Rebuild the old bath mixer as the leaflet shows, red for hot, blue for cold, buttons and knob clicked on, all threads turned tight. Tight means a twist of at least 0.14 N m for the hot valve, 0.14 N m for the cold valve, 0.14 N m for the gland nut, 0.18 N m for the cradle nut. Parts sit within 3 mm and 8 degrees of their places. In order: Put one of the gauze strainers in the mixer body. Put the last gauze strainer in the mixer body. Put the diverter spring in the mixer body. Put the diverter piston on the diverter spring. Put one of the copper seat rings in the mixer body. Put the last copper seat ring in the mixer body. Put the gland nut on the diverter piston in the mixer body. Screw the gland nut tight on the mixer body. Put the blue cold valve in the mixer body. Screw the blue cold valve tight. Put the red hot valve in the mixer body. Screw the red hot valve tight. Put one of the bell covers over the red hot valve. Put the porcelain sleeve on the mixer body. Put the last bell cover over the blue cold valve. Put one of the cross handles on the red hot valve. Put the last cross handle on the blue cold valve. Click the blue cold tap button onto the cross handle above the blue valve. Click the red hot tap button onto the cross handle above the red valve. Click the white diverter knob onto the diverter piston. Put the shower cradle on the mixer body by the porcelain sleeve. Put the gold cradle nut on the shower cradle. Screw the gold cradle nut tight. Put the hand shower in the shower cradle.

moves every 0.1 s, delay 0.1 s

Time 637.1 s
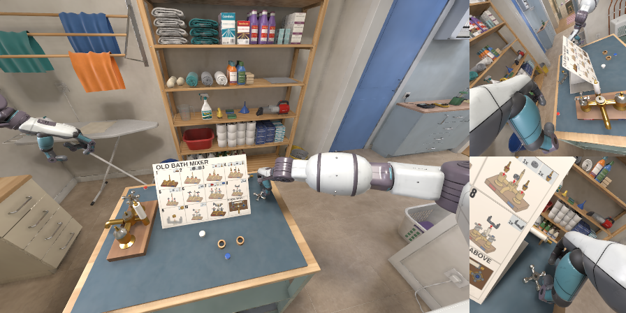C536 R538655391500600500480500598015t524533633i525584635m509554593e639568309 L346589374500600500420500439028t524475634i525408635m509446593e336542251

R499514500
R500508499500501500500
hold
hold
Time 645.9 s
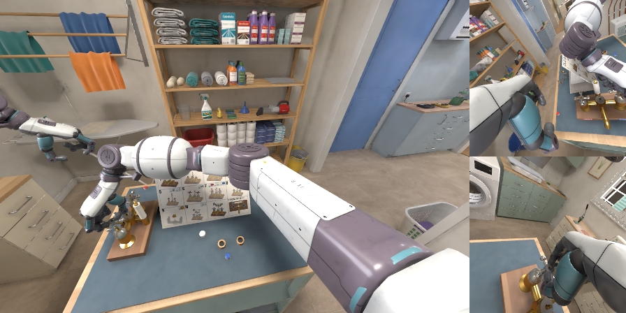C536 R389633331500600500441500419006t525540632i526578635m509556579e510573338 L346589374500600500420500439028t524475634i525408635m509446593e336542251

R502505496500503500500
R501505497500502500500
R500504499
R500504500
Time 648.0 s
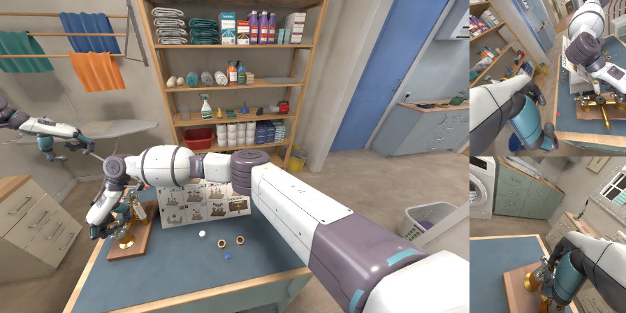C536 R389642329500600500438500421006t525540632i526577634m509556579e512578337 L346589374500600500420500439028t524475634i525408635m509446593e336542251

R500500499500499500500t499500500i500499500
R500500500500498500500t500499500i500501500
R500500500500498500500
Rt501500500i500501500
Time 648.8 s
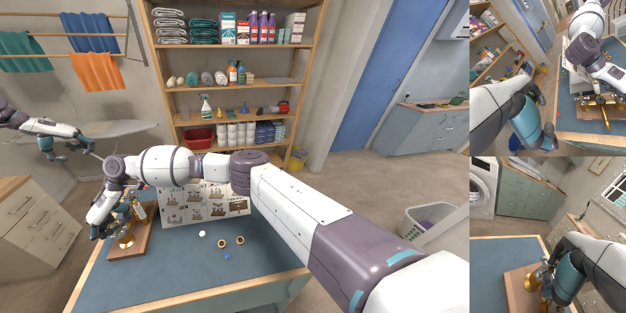C536 R389641329500600500440500420011t525537633i526581635m509556579e511578337 L346589374500600500420500439028t524475634i525408635m509446593e336542251

R500494500t499498500i499501500m500499506e500494502
R500485500i499501500m500500507e501489504
R510478499500499500500m500500507e511487508
R526481497500498500500i500501500m500500507e527491512
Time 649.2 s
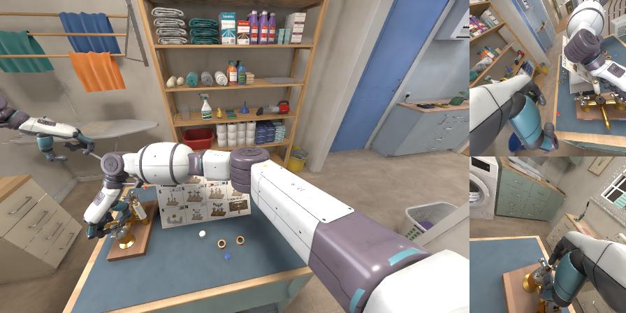C536 R389638329500600500440500420014t525534633i526582635m509555584e511576337 L346589373500600500420500439028t524475634i525408635m509446593e336542251

R543489496500497500500t500499500m500499506e542497514
R553501495499496500500m500499506e550503513
R558510494499496500500e554508511
R558515494499496500500e554510508
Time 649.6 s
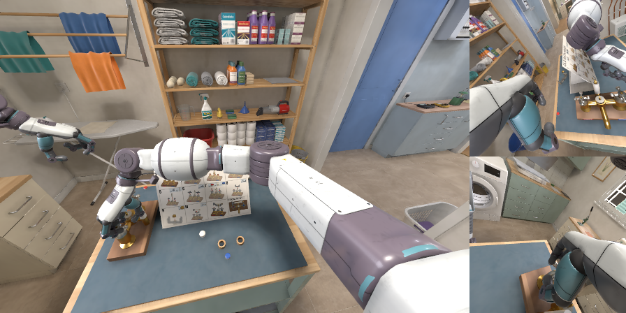C536 R407635327500600501444500417014t524534633i526583635m509554592e526574343 L346589374500600500420500439028t524475634i525408635m509446593e336542251

R557515493499496499500e553510505
R557515493499496499500e552508502
R558516493499496499500e552508499
R559516494499496499500e552507497
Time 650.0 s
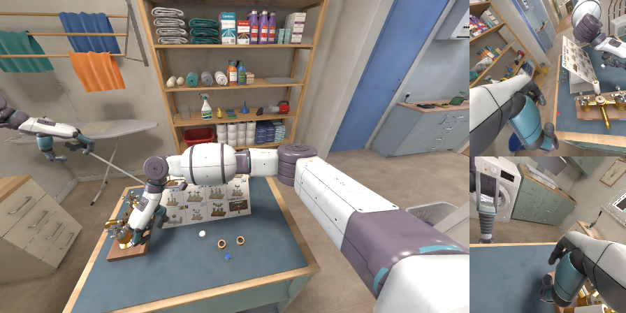C536 R430640324499600501448500415014t524534633i526583635m509554593e549577345 L346589373500600500420500439028t524475634i525408635m509446593e336542251

R559516494499496499500e551507495
R558517493499496499500e551506493
R557517493499496499500e551505491
R557516493499496499500e550504489
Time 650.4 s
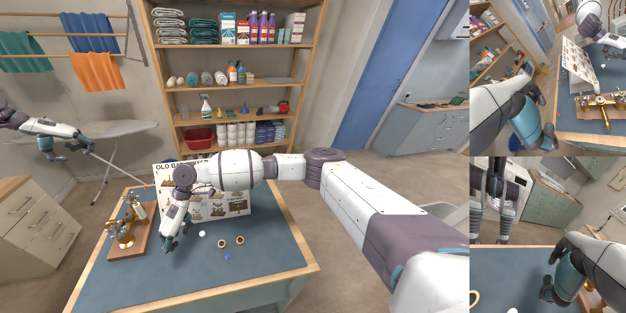C536 R450646322499600500452500412014t524534633i526583635m509554593e570580343 L346589373500600500420500439028t524475634i525408635m509446593e335542251

R558517493499496499500e550503487
R558517494500496499500e549502484
R554518495500496499500e546502483
R549519495e540502483
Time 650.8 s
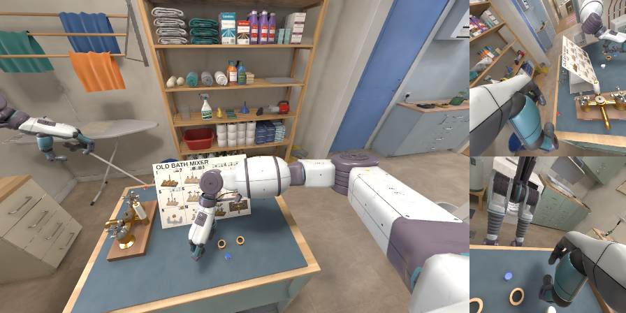C536 R476653319499600501457500410015t524534633i526583635m509554593e591581337 L346589374500600500420500439028t524475634i525408635m509446593e336542251

R538521495499498499500e530504486
R524521497
R511519499
R504514500500499499500
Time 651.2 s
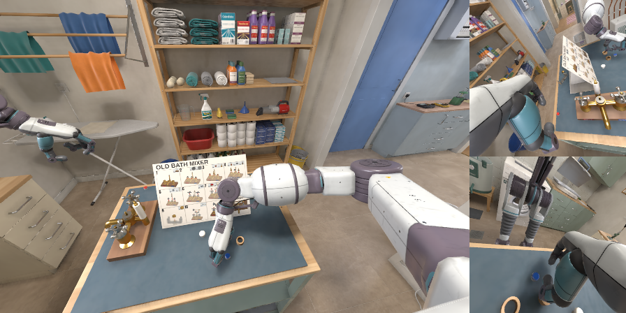C536 R490662317499600500459500409015t524534633i526583635m509554593e604583331 L346589374500600500420500439028t524475634i525408635m509446593e335542251

R500508500
hold
hold
hold
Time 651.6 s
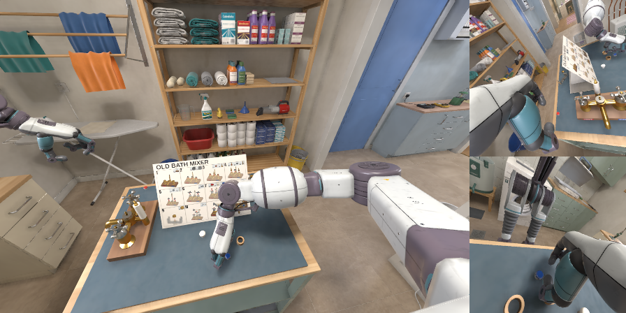C536 R490665317500600500460500408015t524534633i526583635m509554593e604585330 L346589374500600500420500439028t524475634i525408635m509446593e336542251

R503508499
R505516498
R504521498
R501519499
R500515500
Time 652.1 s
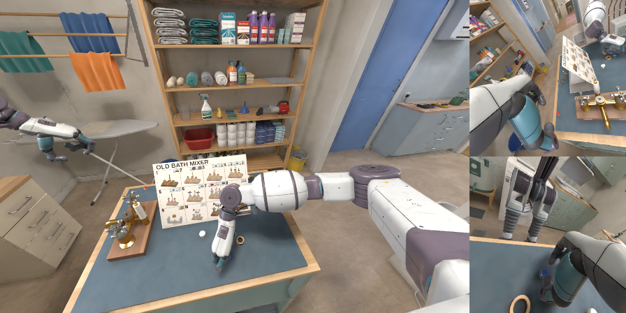C536 R492670316500600500460500408015t524534633i526583635m509554593e604587329 L346590373500600500420500439028t524475634i525408635m509446593e336542251

R500509500e499501500
R500503500t500500501
hold
Ri500501501
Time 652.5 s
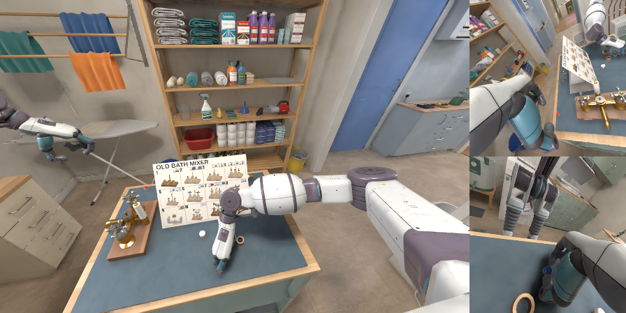C536 R492674316500600500460500408014t524534633i526582634m509554593e603588329 L346589374500600500420500439028t524475634i525408635m509446593e336542251

hold
Ri500502502
R501501501i500501501
R501499501t500502499i500499500m500500499
R500498500t500505498i500496499m500500496
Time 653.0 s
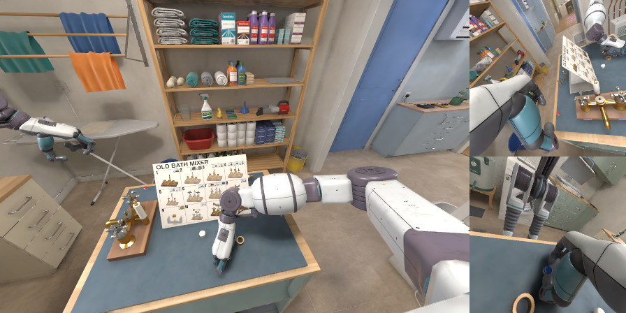C536 R492674316500600500460500408014t524534633i526583634m509554593e604588329 L346590374500600500420500439028t524475634i525408635m509446593e336542251

R500498500t500506498i500494499
Rt500505499m500500496
Rt500498501i500501501m500500503
Rt500500502i500499502
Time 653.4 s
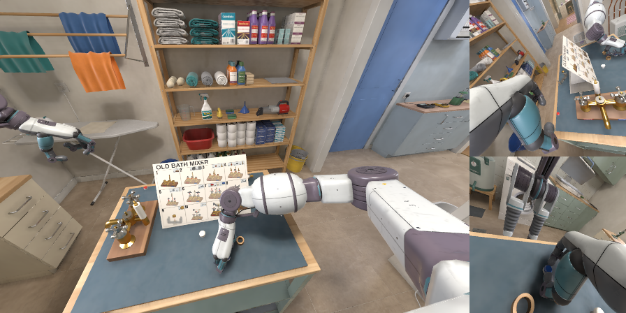C536 R492673316500600500460500408006t524539632i526578634m509554589e604588329 L346589374500600500420500439028t524475634i525408635m509446593e336542251

Rt500496501i500497501
Rt500497501
Ri501495500
Ri501495500
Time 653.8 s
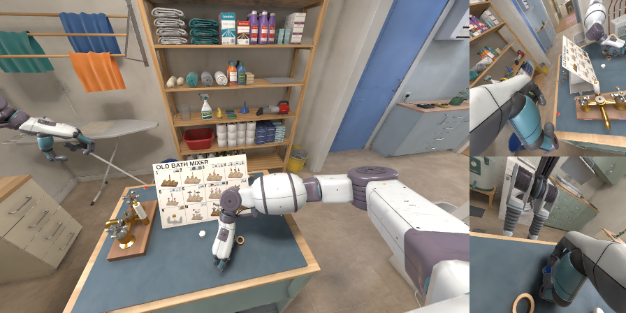C536 R492673316500600500460500408009t524536633i527575635m509554593e604588329 L346589374500600500420500439028t524475634i525408635m509446593e336542251

hold
Rt500502499i500500499
Rt500505499i500499499m500500498
Rt500507498i500497498m500499496
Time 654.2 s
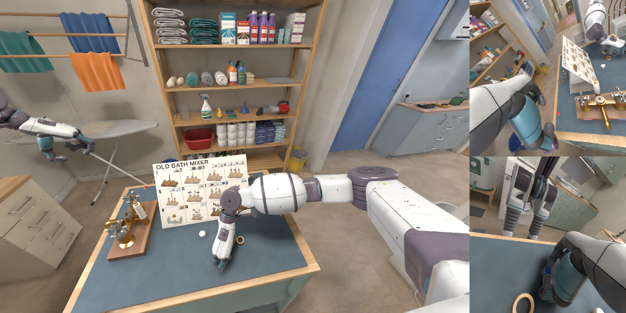C536 R492673316500600500460500408008t524535633i527573635m509554593e604588329 L346589374500600500420500439028t524475634i525408635m509446593e336542251

hold
R500499500t501506498i501494498m500500496
R500496500m500500496
R500491500t501506498i501494498m500500496
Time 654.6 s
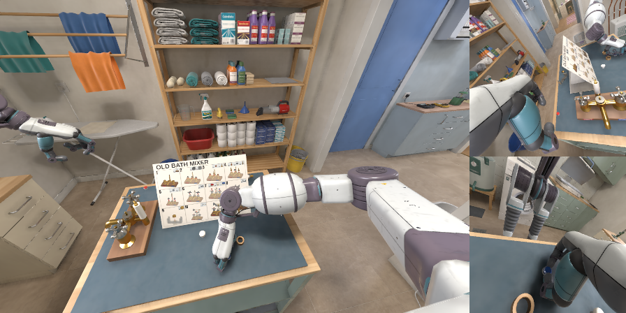C536 R492673316500600500460500408005t524537633i527572635m509554588e604588329 L346589374500600500420500439028t524475634i525408635m509446593e336542251

R496483501t501507498i501494498m500500496
R491476501500501500500m500500496
R478472503500502500500m500500496
R464473504500503500500e473491516
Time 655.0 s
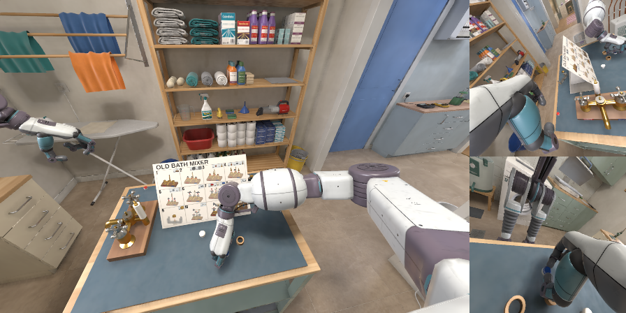C536 R489665317500600500459500409005t524538634i527572636m509554583e603586330 L346589374500600500420500439028t524475634i525408635m509446593e335542251

R452474506500504500500m500501497e461493519
R447477507500504500500e456495518
R445478507499504500500e454497516
R445480506500505500500m500501499e453496514
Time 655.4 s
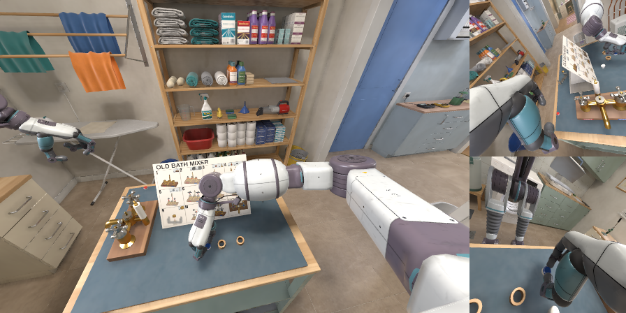C536 R470655319501600500455500411005t524538634i527572636m509555579e590583337 L346589374500600500420500439028t524475634i525408635m509446593e336542251

R445480506500505501500e453495512
R445480506501505501500e453494510
R445480507500504501500e452493509
R444480507500505500500
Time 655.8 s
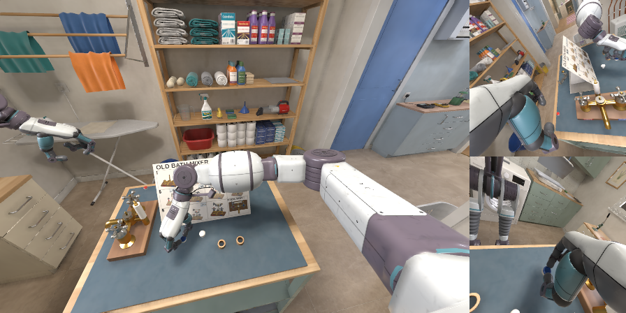C536 R448647322501600500449500414006t524538634i527572636m509555579e570581342 L346589374500600500420500439028t524475634i525408635m509446593e336542251

R444480507500505501500
R445480506501505501500e452491502
R446480507501504501500e451488501
R445479507501504501500e450487499
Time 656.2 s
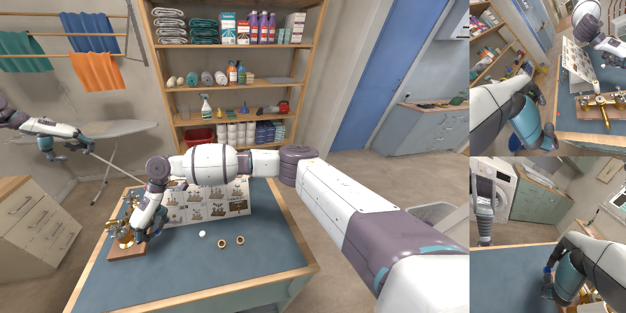C536 R425639325501600499443500418006t524538634i527572636m509555579e550578344 L346589374500600500420500439028t524475634i525408635m509446593e336542251

R444481506501505501500e450490496
R444482507501505501500e450489494
R447484507501505501500e452489492
R452489506501504500500e456492490
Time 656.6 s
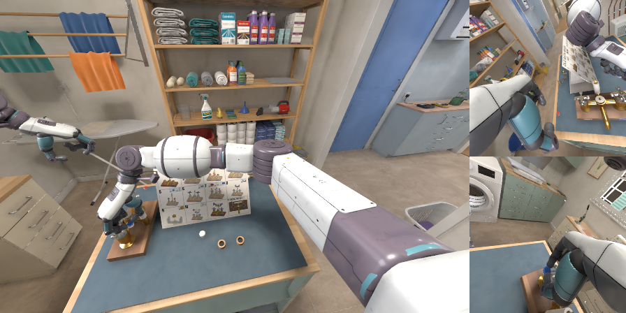C536 R403631328501600499438500421006t524538634i527572636m509555579e529573343 L346589374500600500420500439028t524475634i525408635m509446593e336542251

R464498505501503501500e467497490
R476508504501502501500
R489512503
R497511501
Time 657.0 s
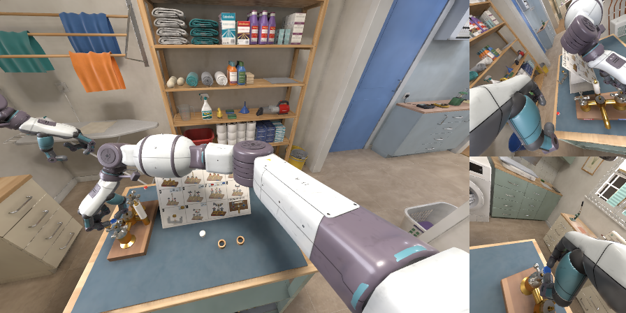C536 R389631330501600499436500424006t524538634i527572636m509555579e514572340 L346589374500600500420500439028t524475634i525408635m509446593e336542251

hold
R501502500
hold
hold
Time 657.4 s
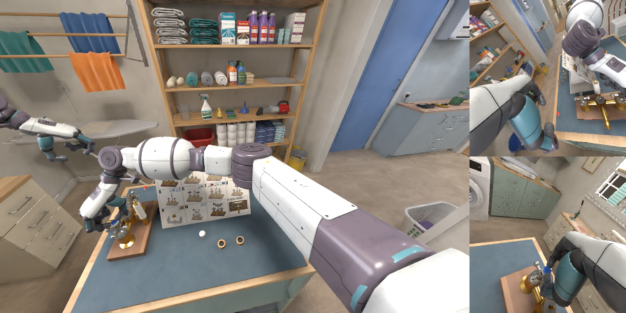C536 R389633330500600500435500424006t524538634i527572636m509555579e512573339 L346589374500600500420500439028t524475634i525408635m509446593e336542251

hold
R499504499t501508497i501492496
R498508497t501511495i502490494
R499508497i502489494
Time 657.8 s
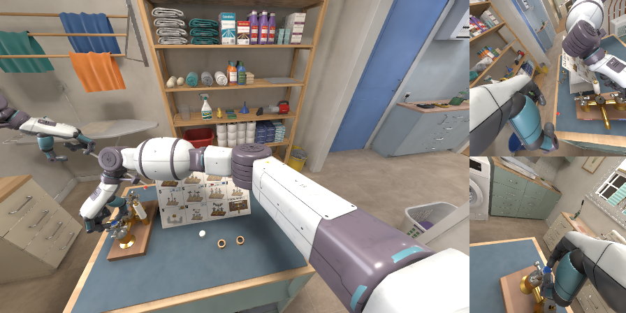C536 R388634330500600500435500424005t524538634i527572635m509555579e513573339 L346589374500600500420500439028t524475634i525408635m509446593e336542251

R499505499t502513495i502488494
R500503501
R500504500
R501504500
